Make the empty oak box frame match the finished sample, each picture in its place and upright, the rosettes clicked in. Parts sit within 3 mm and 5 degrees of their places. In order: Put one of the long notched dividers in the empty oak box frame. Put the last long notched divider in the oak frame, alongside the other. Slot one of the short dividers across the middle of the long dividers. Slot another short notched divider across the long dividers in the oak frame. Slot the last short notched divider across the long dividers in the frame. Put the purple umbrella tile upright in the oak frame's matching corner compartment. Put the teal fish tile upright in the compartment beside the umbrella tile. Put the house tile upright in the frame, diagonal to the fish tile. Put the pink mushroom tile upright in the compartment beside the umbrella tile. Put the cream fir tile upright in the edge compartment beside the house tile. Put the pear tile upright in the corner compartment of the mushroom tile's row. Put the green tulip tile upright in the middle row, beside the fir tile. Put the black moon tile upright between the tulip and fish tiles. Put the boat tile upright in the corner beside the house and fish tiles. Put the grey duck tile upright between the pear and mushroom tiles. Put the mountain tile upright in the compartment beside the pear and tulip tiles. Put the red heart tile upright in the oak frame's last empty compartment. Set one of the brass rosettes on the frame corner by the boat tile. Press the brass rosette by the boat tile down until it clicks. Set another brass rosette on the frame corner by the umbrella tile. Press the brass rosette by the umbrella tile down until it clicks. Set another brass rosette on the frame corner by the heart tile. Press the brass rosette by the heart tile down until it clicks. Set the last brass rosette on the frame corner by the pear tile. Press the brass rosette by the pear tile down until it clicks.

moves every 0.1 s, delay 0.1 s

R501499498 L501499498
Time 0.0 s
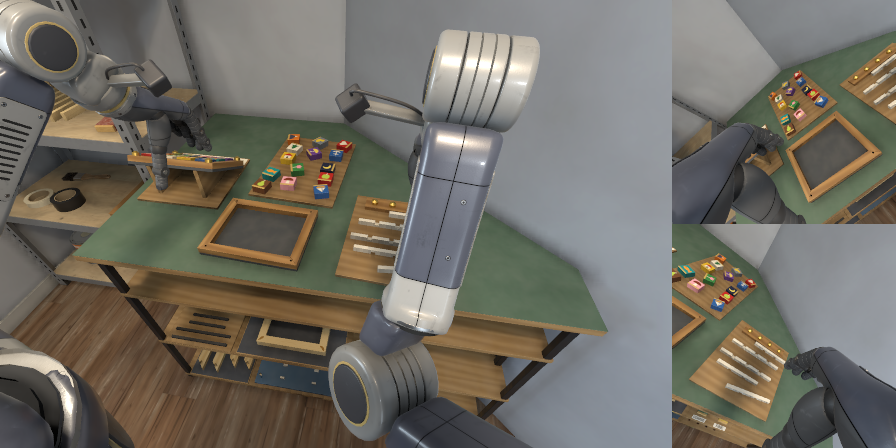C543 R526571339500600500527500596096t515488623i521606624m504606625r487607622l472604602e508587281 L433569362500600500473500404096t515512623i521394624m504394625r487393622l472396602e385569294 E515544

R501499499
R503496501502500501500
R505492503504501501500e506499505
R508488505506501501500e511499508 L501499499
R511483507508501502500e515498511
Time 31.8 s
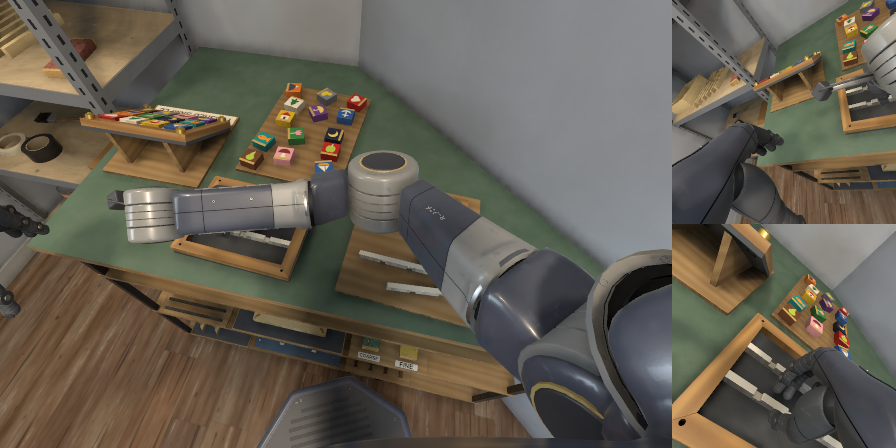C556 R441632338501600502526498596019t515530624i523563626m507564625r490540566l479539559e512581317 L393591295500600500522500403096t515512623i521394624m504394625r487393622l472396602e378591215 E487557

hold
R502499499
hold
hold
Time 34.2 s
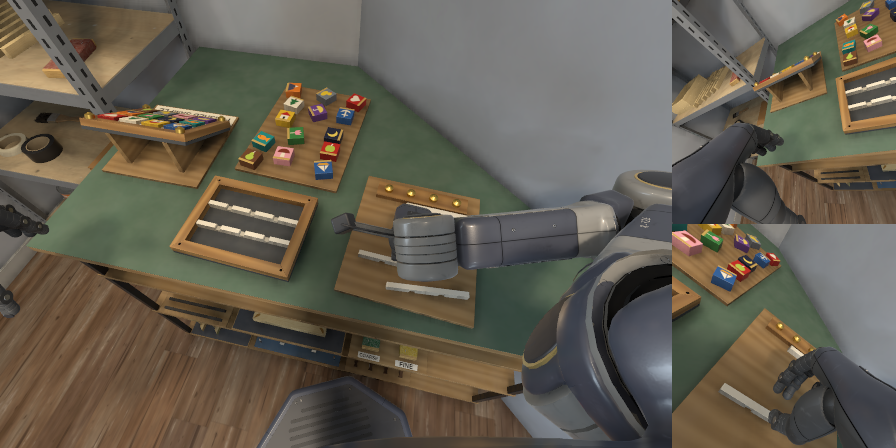C556 R525627320499600500528500596018t515530624i523563626m507564625r490540566l479539560e594578305 L393591295500600500522500403096t515512623i521394624m504394625r487393622l472396602e377591215 E487557

R501513498500500499500
hold
hold
hold
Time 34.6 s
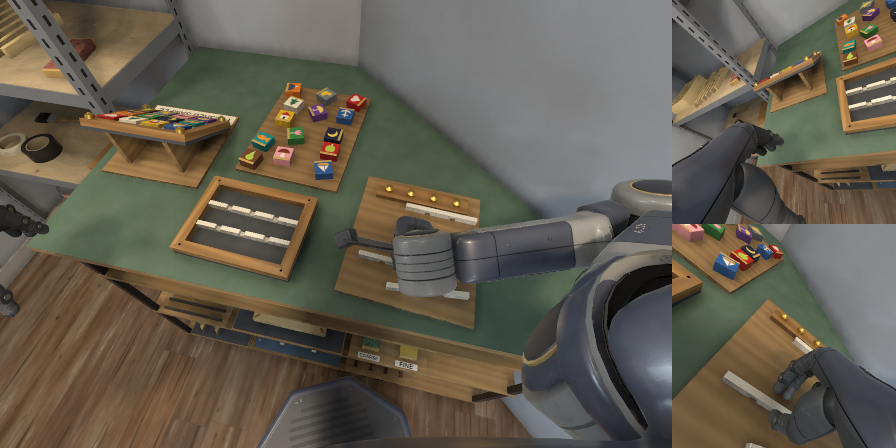C556 R525632319500600500528500596018t515530624i523563626m507564625r490540566l479539560e595579303 L393591295500600500522500403096t515512623i521394624m504394625r487393622l472396602e378591215 E487557

R501506500
R500513500
R500513499
R500509499
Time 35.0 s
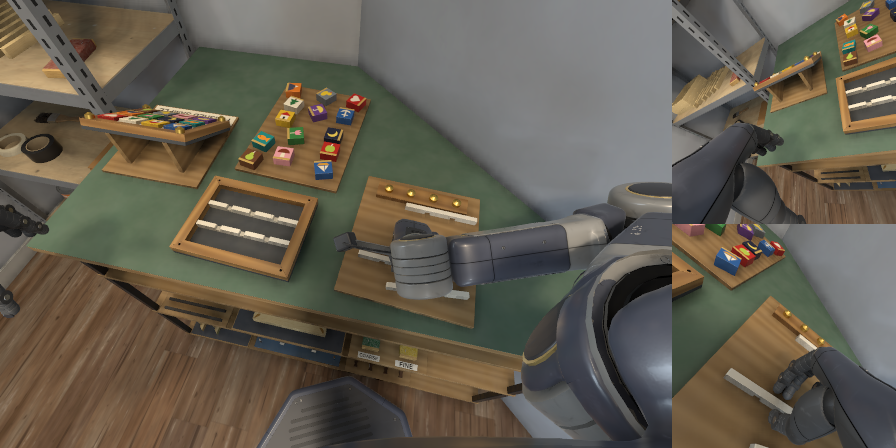C556 R525636319500600500528500596018t515530624i523563626m507564625r490540566l479539560e595580303 L393591295500600500522500403096t515512623i521394624m504394625r487393622l472396602e377591215 E487557

R501504500
hold
hold
hold
Rt501505500i500494500m500495500
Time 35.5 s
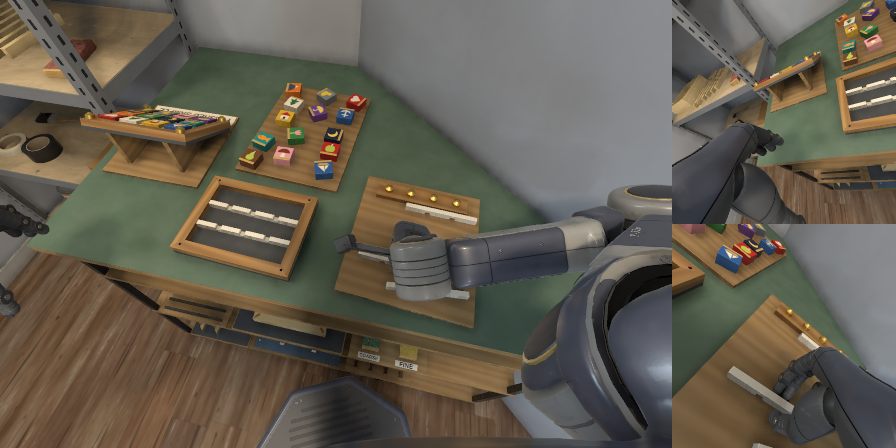C556 R525636319500600500528500596019t514530624i523563626m507564625r490540566l479539560e595581303 L393591296500600500522500403096t515512623i521394624m504394625r487393622l472396602e378591215 E487557

R501503499
Ri500494500m500495500
Rt500507500i500493500m500495500
Ri500494500m500495500
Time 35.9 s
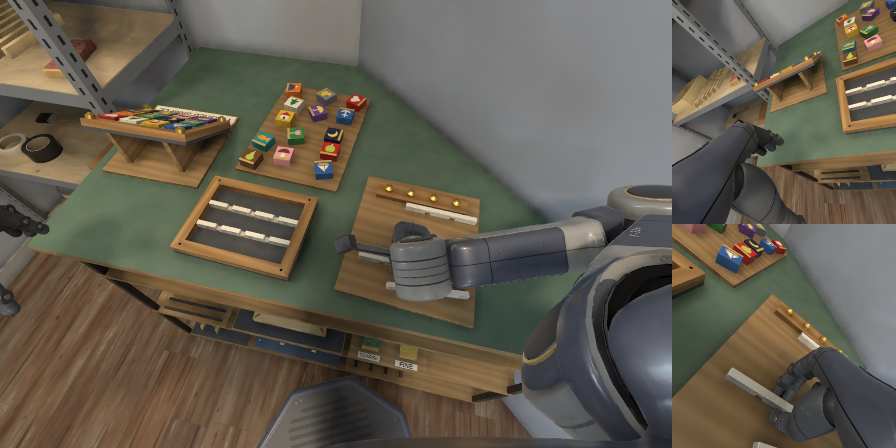C556 R525636319500600500528500596011t515532625i524558626m507558625r490540566l479539560e595581303 L393591296500600500522500403096t515512623i521394624m504394625r487393622l472396602e378591215 E487557

Rt501507499i500493499m500495500
Rt501505499i500497499m500499500
Rt502513496i499494498m499496498r500500499l500501499
Rt502521493i498491497m499493496r500500497l501500497
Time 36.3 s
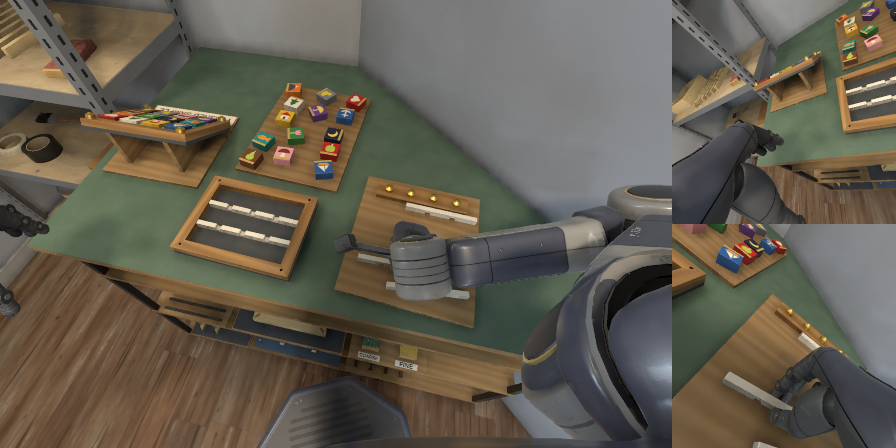C556 R525636319500600500528500596007t514532625i524554626m507555626r490540566l479539560e595581303 L393591296500600500522500403096t515512623i521394624m504394625r487393622l472396602e378591215 E487557

Rt503527490i497488495m499490494
Rt503525490r500500497l501501497
Rt503526490m499490495r500500497l501500497
R502497501r500500497l500500498
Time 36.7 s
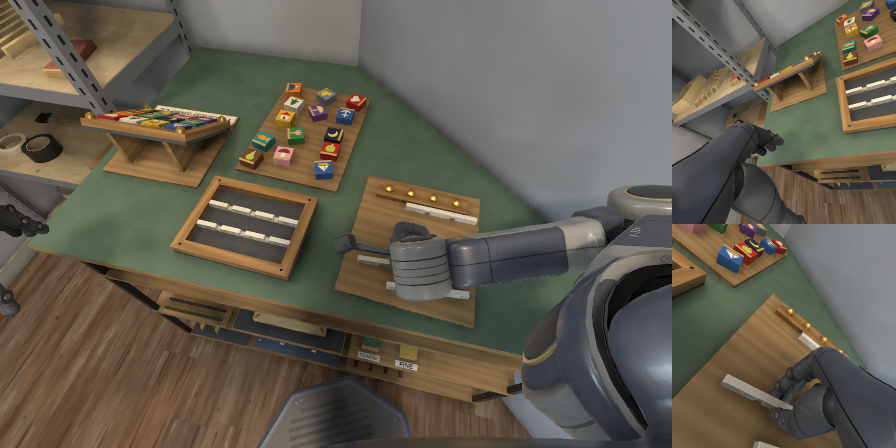C556 R525636319500600500528500596004t514534625i525552626m506554625r490540563l479540556e595581303 L393591296500600500522500403096t515512623i521394624m504394625r487393622l472396602e378591215 E487557

R502486501r500500497l500500498e500494504
R495471502500496500500e496489509
R483459504500489499500t504525491r500501497l500501498e489485518
R466464508500480499500e480484525
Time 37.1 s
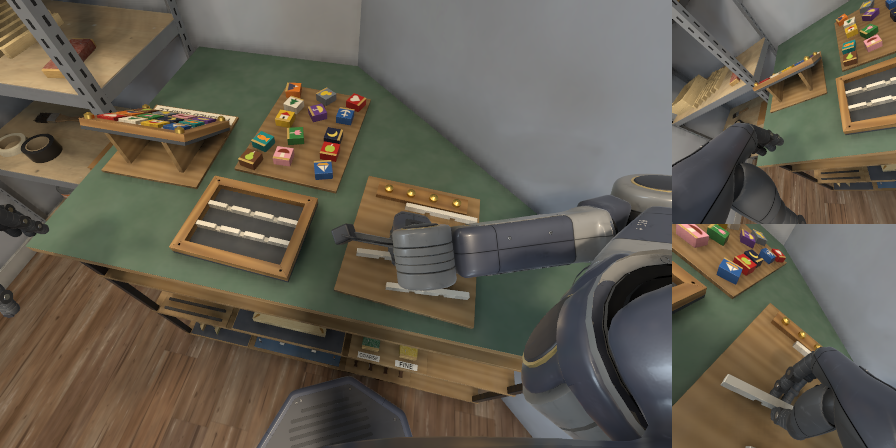C556 R523628320500600500524500597004t514534625i525552626m506555625r490540560l479540554e594578304 L393591295500600500522500403096t515512623i521394624m504394625r487393622l472396602e377591215 E487557

R448482513500469499500e473484527
R437496518501463498500i496488495r500501498l500501498e471485527
R435500519501461498500e471487523
R435500518501460499500e472489518
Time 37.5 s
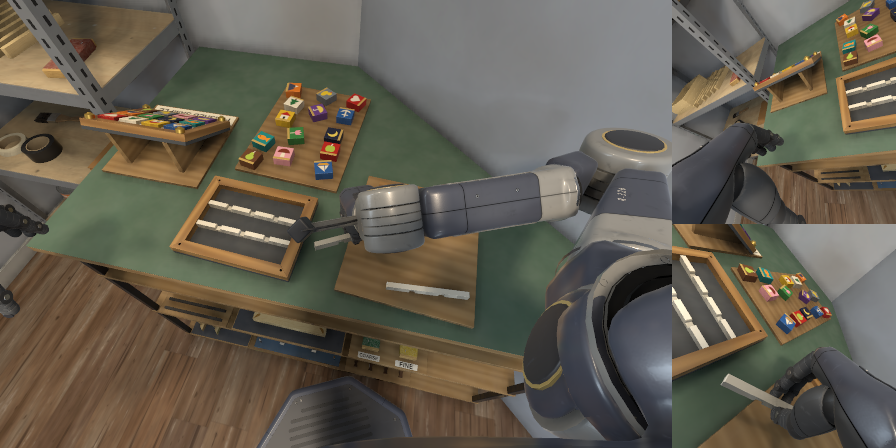C556 R500621327503600501477500597004t514534625i525552626m506555625r490541557l478541552e583571316 L393591295500600500522500403096t515512623i521394624m504394625r487393622l472396602e378591215 E487557

R435499518502460500500t505525491r499501499l500501500e471489516
R435499519502461501500e469489515
R435500519502461500500e465487515
R438503518502462501500e463492512
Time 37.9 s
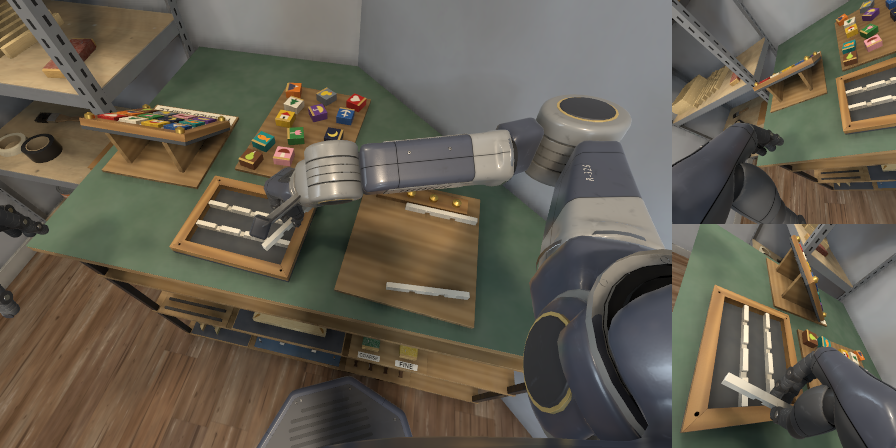C556 R471620335504600504426500567004t514534625i524553626m506555625r490542556l478542551e569566325 L393591295500600500522500403096t515512623i521394624m504394625r487393622l472396602e378591215 E487557

R443507517502465502500e463501508
R459513513502475502500e470508504
R482520507502488501500e483510501
R497519502501496501500
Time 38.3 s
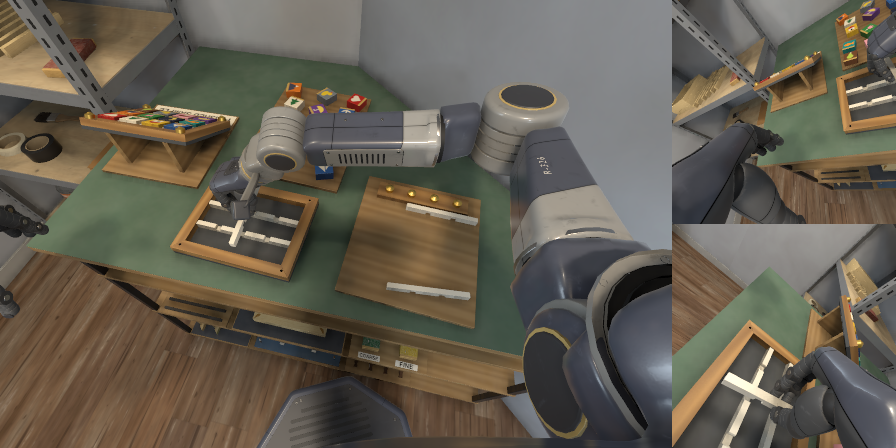C556 R449625341501600508404499529004t514534625i524553626m506555625r490542556l478542551e553565328 L393591295500600500522500403096t515512623i521394624m504394625r487393622l472396602e378591214 E487557

hold
R503502500
hold
hold
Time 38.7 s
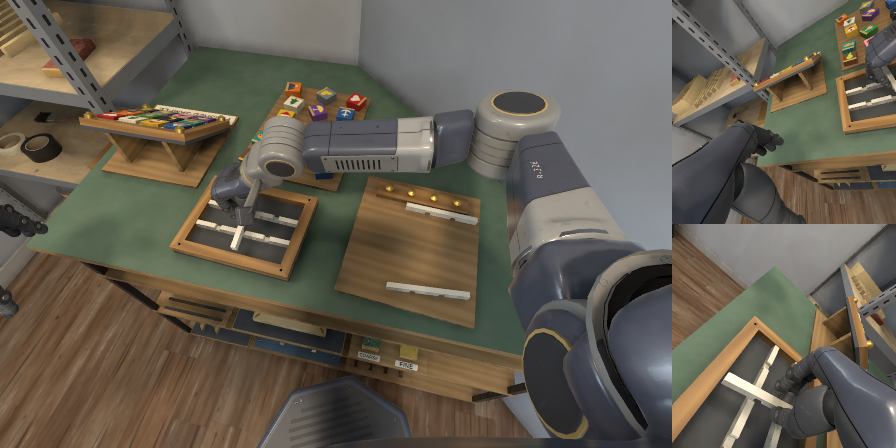C556 R449628342500600508404498527004t514534625i524553626m506555625r490542556l478542551e552567328 L393591295500600500522500403096t515512623i521394624m504394625r487393622l472396602e377591215 E487557

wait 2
R502500500
hold
R501500500
hold
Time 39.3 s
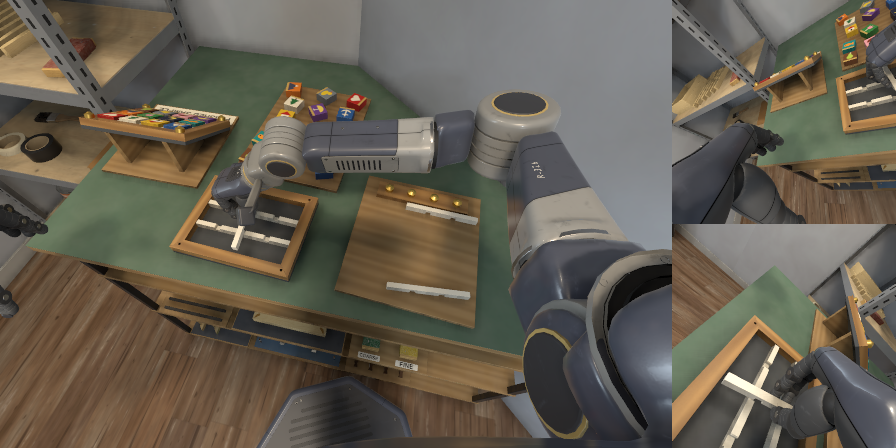C556 R449628342500600508404498527004t514534625i524553626m506555625r490542556l478542551e552567328 L393591295500600500522500403096t515512623i521394624m504394625r487393622l472396602e378591215 E487557

hold
R500502499500505500500
R499505499499509500500
R499506499499506501500
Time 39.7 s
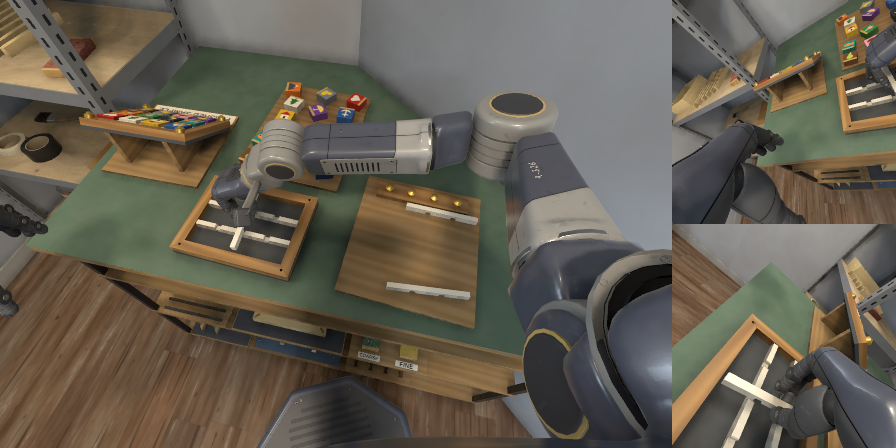C556 R449629342501600508405498532004t514534625i524553626m506555625r490542556l478542551e551567328 L393591295500600500522500403096t515512623i521394624m504394625r487393622l472396602e378591215 E487557

R500506499
R501505499
R501503498
R501503499499500500500
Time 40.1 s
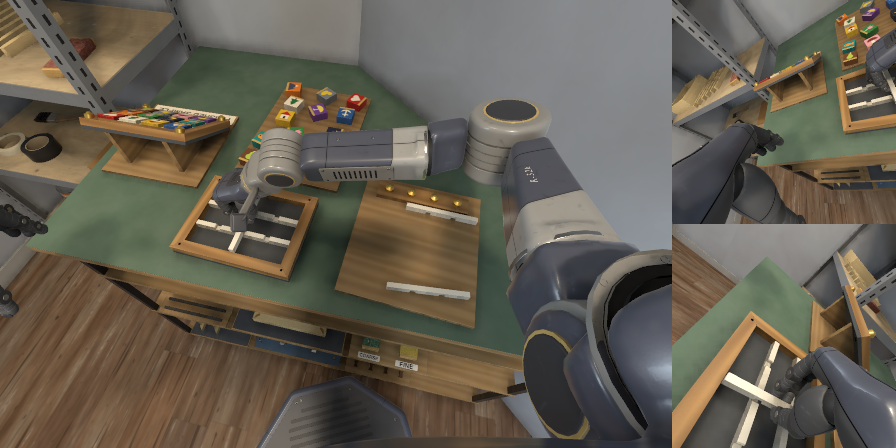C556 R448632342500600507406498535004t514534625i524553626m506555625r490542556l478542551e551569328 L393591295500600500522500403096t515512623i521394624m504394625r487393622l472396602e378591215 E487557

R501505499498500500500i496486494r500501500
R501506500497500501500
R501506500496500502500
R502505501496500501500
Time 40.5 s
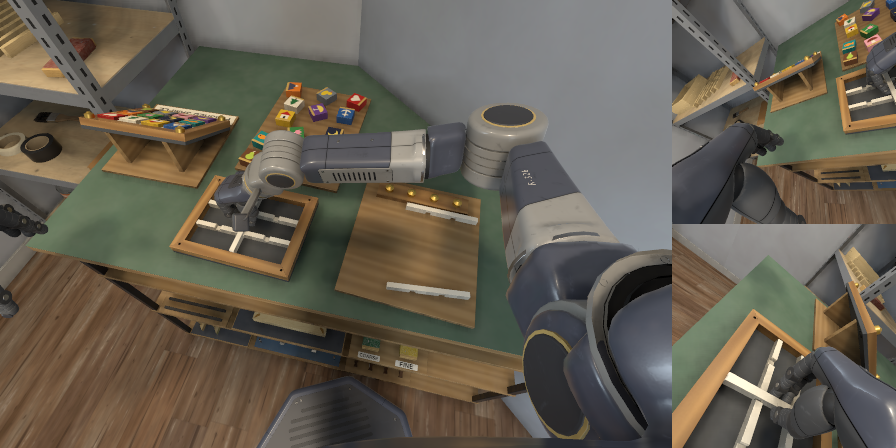C556 R448634342500600503406499535004t514534625i525553626m506555625r490543556l478542551e551571328 L393591295500600500522500403096t515512623i521394624m504394625r487393622l472396602e378591215 E487557

R502504500497500501500
R501503500
hold
R501501499
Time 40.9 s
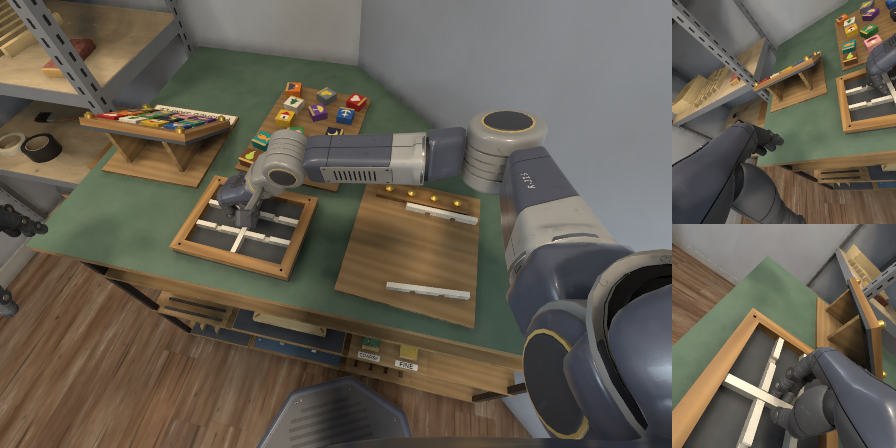C556 R448636342498600499406499535004t514534625i525552626m506555625r490543556l478542551e551573327 L393591295500600500522500403096t515512623i521394624m504394625r487393622l472396602e378591215 E487557

hold
Rt503519494i497490496m500492496
Rt501507499i499497499m500497499
R501500499t500499500i500501500m500501500
Rt500498500i500502500m499502500
R502500499t500497500i500503500m499503500
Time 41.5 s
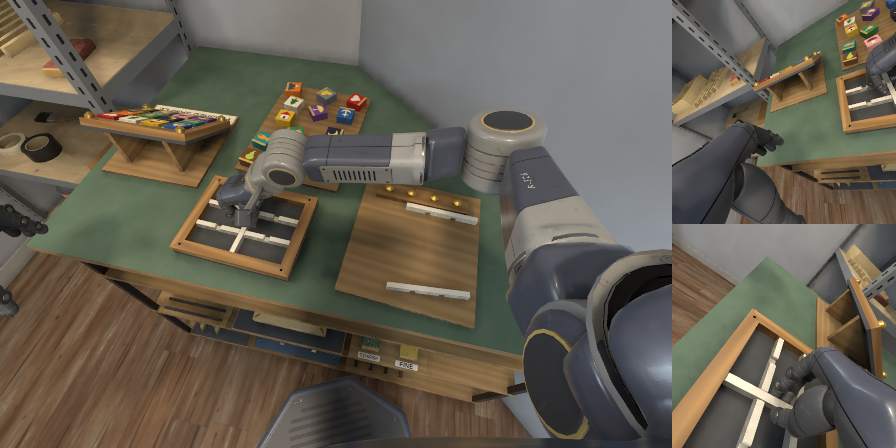C556 R448636342498600499406499535007t514533625i525554626m506556626r490543556l478542551e551573327 L393591295500600500522500403096t515512623i521394624m504394625r487393622l472396602e378591215 E487557

Rt500496500i500504500m500504500
R502498500t501494499i499510499m500506499r500499502l501498503
R501490499t501494499i499507500m501505500r500498506l500499503e499491502
R502479499500499500500t501498499i499505500r500500505l501498505
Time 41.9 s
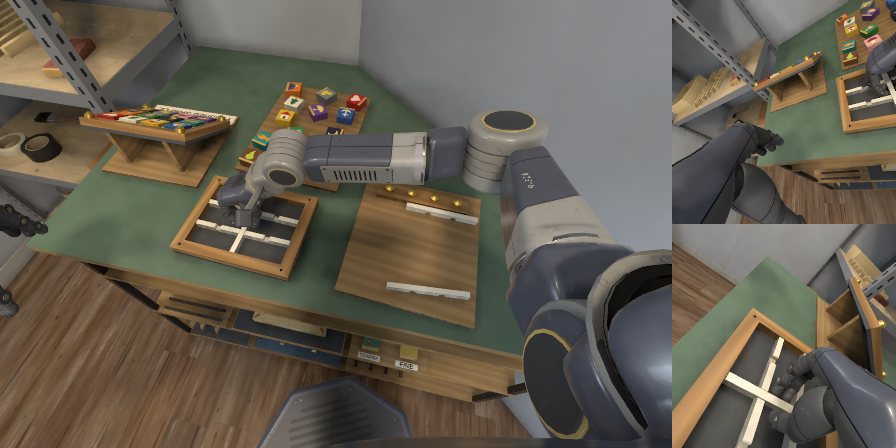C556 R448635342499600499406499535018t514528625i524561625m506561625r490542558l478541553e551573327 L393591295500600500522500403096t515512623i521394624m504394625r487393622l472396602e378591215 E487557

R510467495500495500500t500502500r500499503l500499503
R522461491500489500500t500503500r500500502
R539473484500479500500r500500502l500500502
R553490478500470500500r500500502
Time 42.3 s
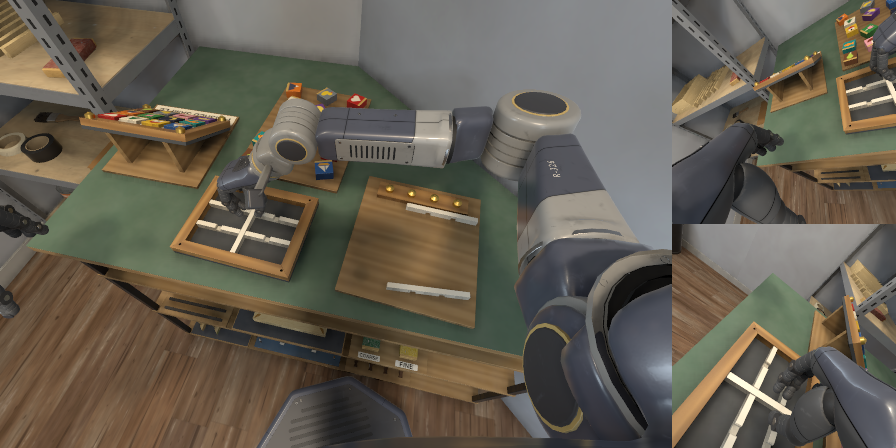C556 R455622339499600500403499523019t515529624i524564626m507563626r490541562l478540556e557566328 L393591295500600500522500403096t515512623i521394624m504394625r487393622l472396602e378591215 E487557

R559498475500467500500t500501500r500500502e547510482
R560500475500466499500r500500502l500500502
R560500475499466499500r500500502
R559500474499466500500r500499501l501500501
